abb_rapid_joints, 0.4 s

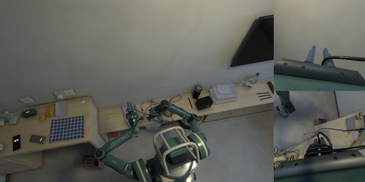R joints 48 25 -37 109 78 -91 -102, 435 -20 532, 3 65 -76, 27 73 63, 9. L joints 82 45 -87 128 -26 -71 25, 533 98 745, 92 -20 34, 24 -40 -89, 27. Torso joints 404. Base. Camera -92 217 1998, 48 -15 -86, -40 -91 -7
T_ROB_R: MoveAbsJ [47.9,24.7,-37.2,109.2,77.5,-90.7,-101.8], vmax, fine, tool0;
T_ROB_R: g_MoveTo 8.7;
T_ROB_L: MoveAbsJ [82.0,44.9,-86.6,127.6,-26.2,-71.0,24.9], vmax, fine, tool0;
T_ROB_L: g_MoveTo 26.6;
Set_torso [404.4];
Set_base [0.0,0.0,0.0];

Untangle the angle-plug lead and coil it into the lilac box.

T_ROB_R: MoveAbsJ [43.7,19.2,-30.7,115.2,104.9,-95.3,-106.5], vmax, fine, tool0;
T_ROB_R: g_MoveTo 0.0;
T_ROB_L: MoveAbsJ [80.0,49.6,-84.2,126.7,-28.5,-55.7,38.2], vmax, fine, tool0;
T_ROB_L: g_MoveTo 26.2;
Set_base [0.1,-0.2,0.0];
